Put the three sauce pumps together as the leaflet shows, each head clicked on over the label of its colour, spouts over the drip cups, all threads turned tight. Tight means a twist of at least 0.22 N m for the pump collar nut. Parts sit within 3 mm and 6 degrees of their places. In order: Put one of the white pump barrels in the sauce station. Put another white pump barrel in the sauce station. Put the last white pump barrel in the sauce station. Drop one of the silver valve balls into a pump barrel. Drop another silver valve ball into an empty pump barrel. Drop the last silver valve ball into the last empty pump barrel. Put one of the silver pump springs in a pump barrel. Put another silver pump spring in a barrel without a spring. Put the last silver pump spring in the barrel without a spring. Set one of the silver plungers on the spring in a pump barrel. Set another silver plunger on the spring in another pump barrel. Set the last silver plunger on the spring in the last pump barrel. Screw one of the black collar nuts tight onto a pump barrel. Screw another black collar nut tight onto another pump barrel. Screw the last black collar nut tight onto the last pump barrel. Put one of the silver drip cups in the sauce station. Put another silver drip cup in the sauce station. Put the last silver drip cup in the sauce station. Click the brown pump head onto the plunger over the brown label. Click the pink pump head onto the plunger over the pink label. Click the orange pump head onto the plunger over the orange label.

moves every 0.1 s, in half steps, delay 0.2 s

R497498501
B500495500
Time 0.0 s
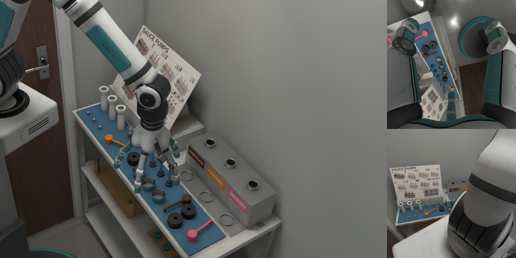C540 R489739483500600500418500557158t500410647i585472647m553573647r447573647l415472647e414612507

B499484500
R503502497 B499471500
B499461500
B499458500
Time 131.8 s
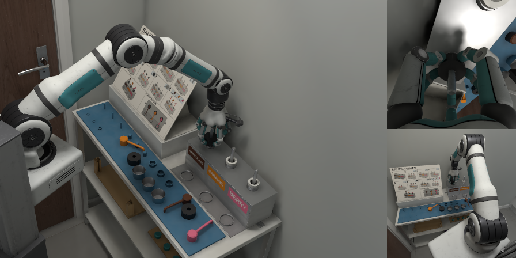C540 R541799586500600500401500488046t500470646i529490646m518526646r481526646l471491646e466682542

hold
R498500499500542500500t500513495i483505493m489484492r510486493l518506492
R498502499500586500500t500511495i484505494m490485493r509488494l516505493
R498502499500600500500i485505494m491486493r508488494l515505493
R498502499500602500500t500510496m491487494r507489495l515504494
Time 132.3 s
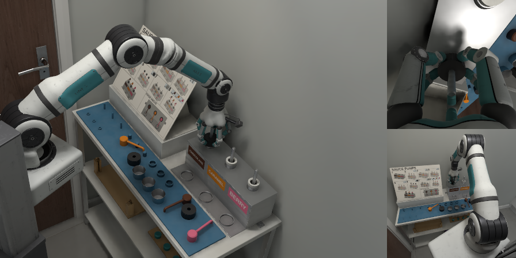C540 R541799586500600500400500510046t500470646i529490646m519526646r481526646l471491646e466682542

R498502499500602500500i486505494l514504494
R498500499500602500500
R498500499500602500500m491488494r506490495
R498502499502602501500t500510496
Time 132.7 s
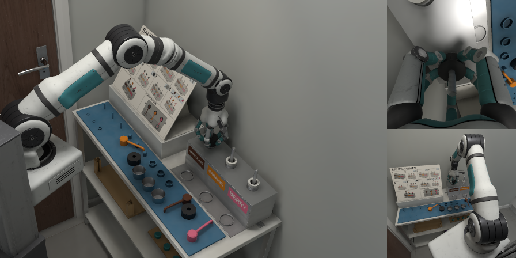C540 R541799586500600500435500576047t500470646i530490646m519525646r482526646l471491646e466682542

R498500499502602501500i487505495
R498500499500602500500r506490496
R500500500500602500500
R500500500500600500500
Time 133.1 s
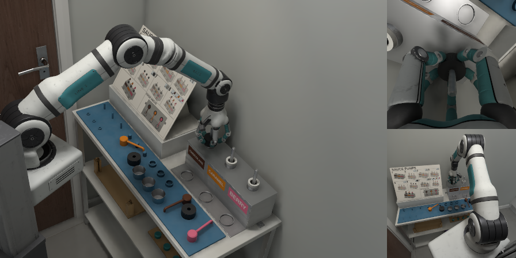C540 R541799586500600500516500599047t500470646i530490646m519526646r481526646l471491646e466682542

R500500500500600500500
R500500500501602498500
R500500500503602499500
R501500498503602499500
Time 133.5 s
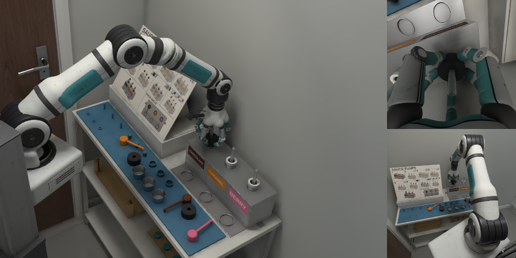C540 R541799586500600499580500560047t500469646i530490646m519526646r481526646l471490646e466682542

R501500498500602500500
R501500498500600500500
R501500498500600500500t500507497i491503496m494492496r505493497l510503496
R501500498500602500500t500502499i497501499m498497499r501498499l503501499
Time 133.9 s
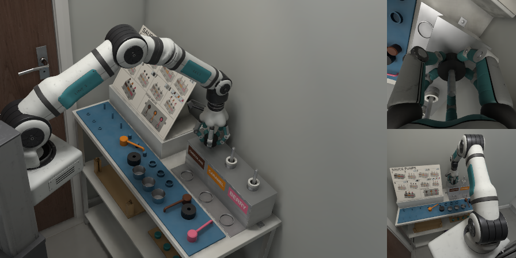C540 R541799586500600500600500497047t500469646i530490646m519526646r481526646l471490646e466682542

R501500498500596500500t500499500i501500500m501500500r500501500l499500500
R499500497501560498500m500501500
Rt500499500i501500500m500501500r499501500
Ri501500500m500501500l499500500
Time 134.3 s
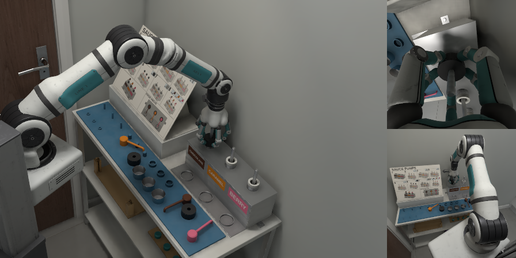C540 R541799586500600500572500431050t500468647i531489647m520526647r481527646l469490646e466682542

Rt500497500i503499500m502503500r497503500l497499500
Rt500496500i504499500m503504500l496498500
Rm502503500r499502500l497499500
R498498499500482500500
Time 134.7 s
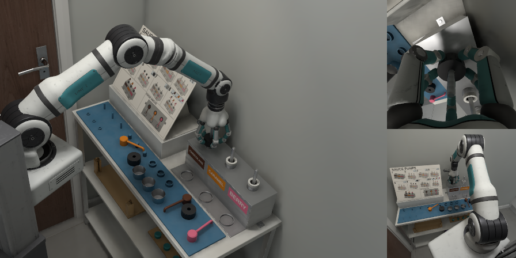C540 R541799586500600500572500430055t500465647i533489647m521529647r479529646l467489646e466682542

R498498499500442500500t500499500
R498498499500410500500
R499498497500400500500
R499498497500400500500r500500501
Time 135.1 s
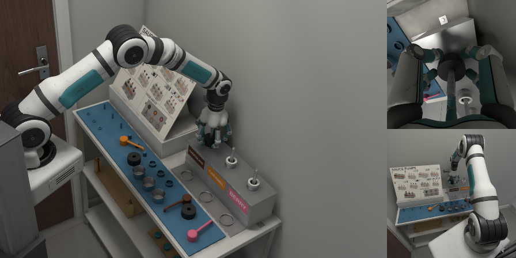C540 R541800586500600500593500463058t500463647i535488647m522530647r478530646l465489646e466682542

R498498499500400500500
R498498499500400500500l499500500
R500498500500400500500
R500498500500400500500
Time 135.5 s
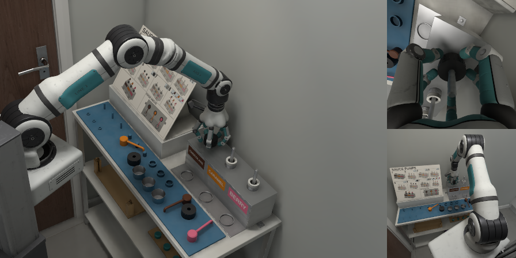C540 R541800586500600500593500538059t500463647i535488647m522530647r478530647l465489646e466682542

R498498499500400500500
R498498499500398500500
R499498497500398500500
R499498497500400500500
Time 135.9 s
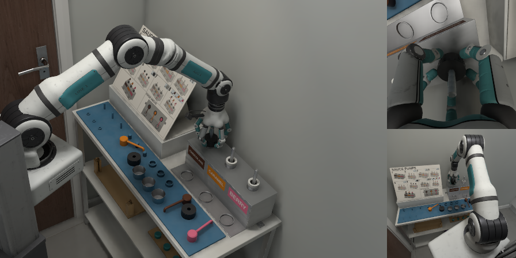C540 R541800586500600500549500587059t500463647i535488647m522530647r478530647l464489646e466682542

R498498499501400498500
R498498499501400498500
R498496499500400500500
R498496499500400500500
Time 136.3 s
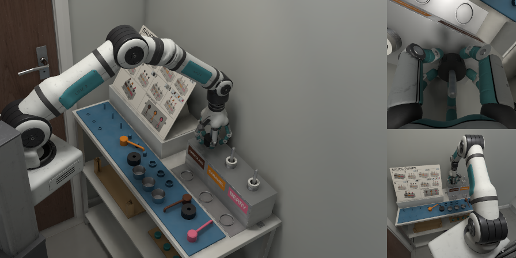C540 R541800586500600500465500594059t500463647i535488647m522530647r478530647l464489646e466682542

R498498499500400500500
R499498497500400500500
R499498497501400498500t500504500i496501500m498497500r502496500l503501500
R498498499501400498500t500505500i495502500m497496500r503495500l504501500
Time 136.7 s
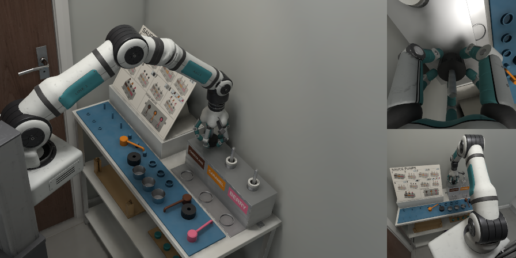C540 R541799586499600500414500551059t500463647i535488647m522530647r478530647l464489646e466682542

R498498499500420500500t500505500i495502500m497496500r503495500
R496498498500460500500t500504500i495502500m497496500r503497500l504501501
R496498498500508500500t500501500i499500500r501499499l504501500
R498498499500558500500t500504498i495501498m497496498r505495497l504501498
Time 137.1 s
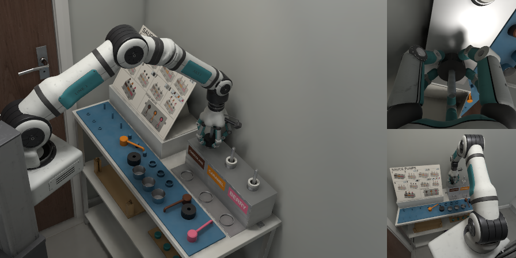C540 R541799586500600500401500489050t500467647i532490647m520527647r480526647l468490646e466682542

R498500499500590500500t500508497i490504496m494492496r507491495l508502496
R498498499500600500500t500511496i485506494m491489494r509487494l512503495
R498498499500600500500
R498498499500600500500i487505494
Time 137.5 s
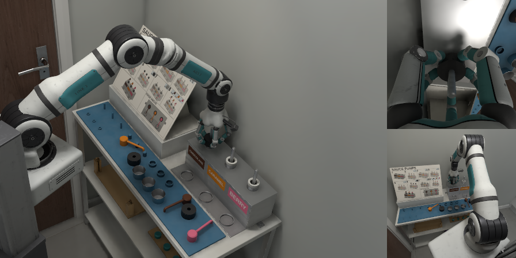C540 R541800586500600500411500545047t500468646i530490647m519525646r481525646l470490646e466682542

R498498499500602500500
R498498499500602500500
R498496499500600500500
R498496499500600500500
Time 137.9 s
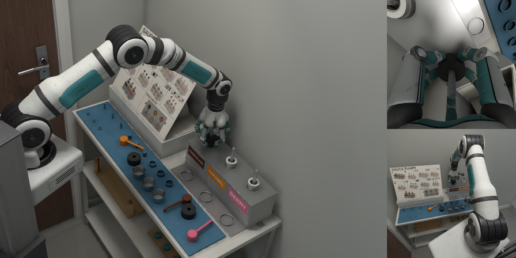C540 R541800586500600500467500594047t500469646i530490646m518525646r481525646l470490646e466682542

R498498499500600500500
R498498499500600500500
R498498499500600500500
R498498499500600500500
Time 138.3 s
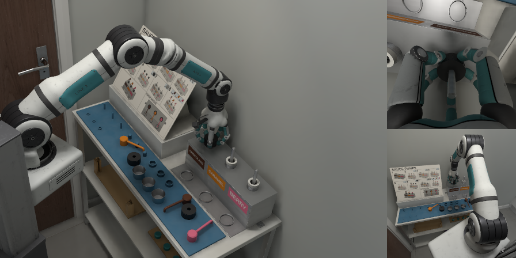C540 R541800586500600500542500591047t500469646i529490646m518525646r481525646l470490646e466682542

R499498497501602498500
R499498497501602498500
R498496499502600501500
R498498499502600501500
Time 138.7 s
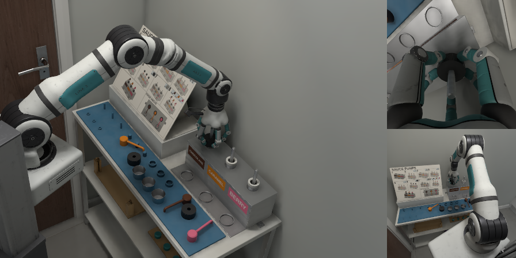C540 R541800586500600500589500545047t500469646i530490646m518525646r481525646l470490646e466682542

R498498499500600500500
R498496499500600500500t500505498i494503498m496495498r505494498l506502498
R498496499500600500500t500499500i499500500m499500500r500499500l500500501
R499498497501582498500i501500500m500501500r500501500l499500500
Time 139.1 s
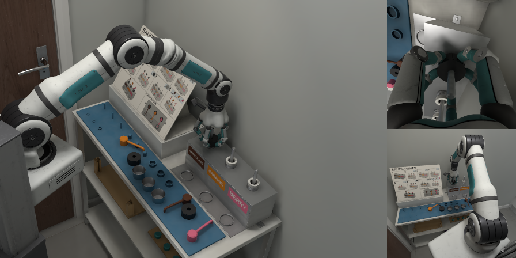C540 R541800586500600500592500461047t500469646i530490646m518525646r481525647l470490646e466682542

R499498497501542498500t500499500r499500500
Ri501500500m501501500r499501500l499500500
R498498499t500499500l499499500
Rt500496500i504499500m502503500r497503500l496498500
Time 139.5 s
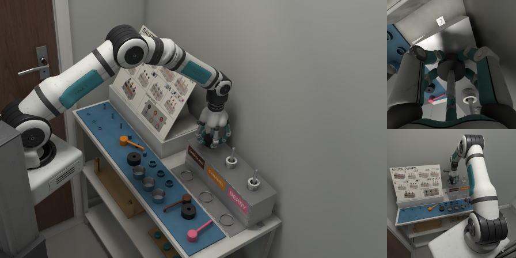C540 R541800586500600500571500430051t500467647i531489647m519527647r480527647l468490646e466682542

R498498499500480500500
R499498497500440500500l498499500
R499498497500410500500r500502500
R498498499500402500500m501501500
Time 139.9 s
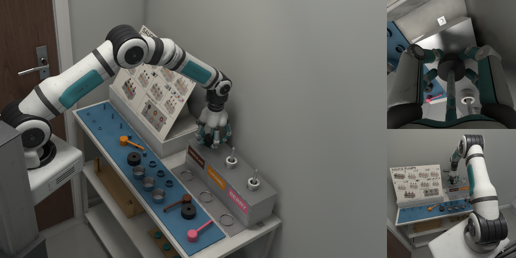C540 R541800586500600500589500455058t500463647i535488647m521530647r477529647l465489646e466682542

R498498499500400500500
R498498499500400500500
R498498499500400500500l499500500
R498498499500400500500
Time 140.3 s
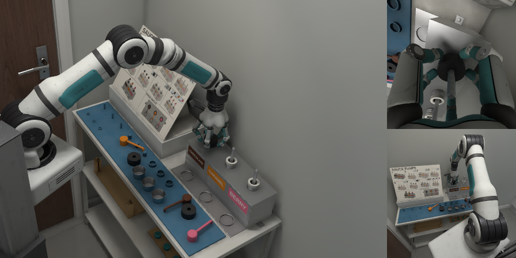C540 R541800586500600500596500529059t500463647i535488647m522530647r478530647l465489646e466682542

R499498497500400500500
R499498497500400500500
R498498499500400500500
R498498499500400500500
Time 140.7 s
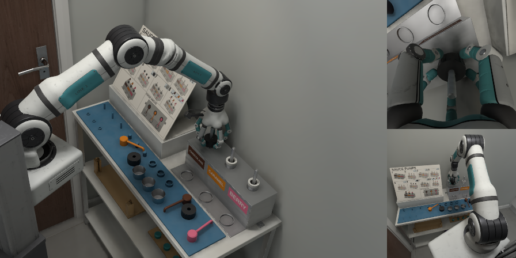C540 R541800586500600500549500587059t500463647i535488647m522530647r478530647l464489646e466682542

R498498499498398499500
R498498499498398499500
R498498499500400500500
R499498497500400500500
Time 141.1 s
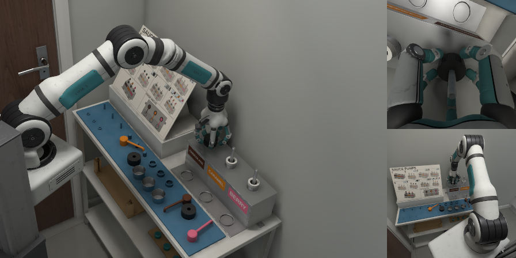C540 R541800586500600500474500596059t500463647i535488647m522530647r478530647l464489646e466682542

R499498497500400500500
R498496499500400500500
R498498499500400500500
R498498499500400500500t500504500i496501500m498497500r503496499l503501500
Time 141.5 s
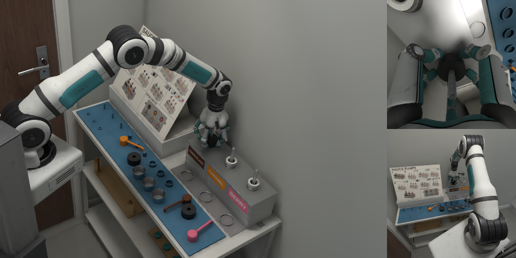C540 R541800586500600500419500559059t500463647i535488647m522530647r478530647l464489646e466682542

R498498499502400501500t500505500i495502500m497496500r504495499l505501500
R498498499502420501500t500505500i495502500m497496500
R499498497501460498500t500504500i496502500m497496500r503496500l505501500
R498498499501508498500t500502499i497501499m499498499r501499499l501501499
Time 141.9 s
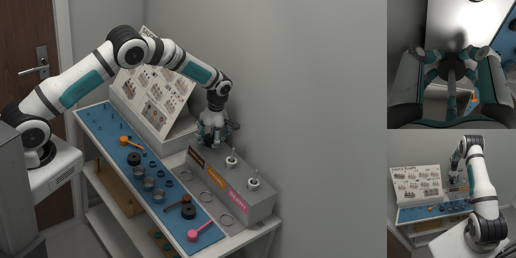C540 R541800586499600500400499493051t500467647i532490647m520527647r481527646l468489646e466682542

R498498499500558500500t500505498i492502497m496494497r504494497l506502498
R499498497500590500500t500509496i487504494m493490495r507490495l511503495
R498498499500600500500t500510496i486505494m491489495r508489495l512504495
R498496499500600500500m492490495
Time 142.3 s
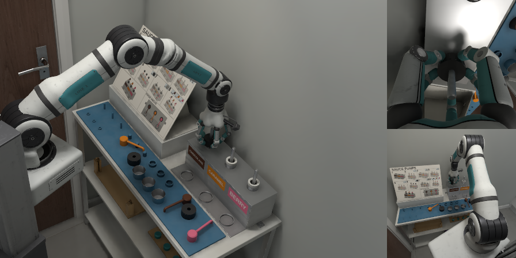C540 R541800586500600500407500536047t500468646i530490646m519525646r482526646l470490646e466682542

R498496499500600500500l511503496
R498496499500602500500
R498496499500602500500
R498496499500600500500
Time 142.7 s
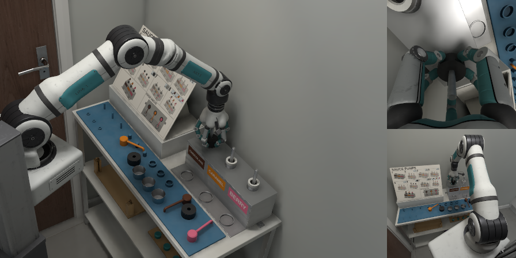C540 R541800586500600500450500586047t500468646i530490646m519525646r482525646l470490646e466682542

R498496499500600500500
R498496499500600500500
R498496499500600500500
R498496499500600500500
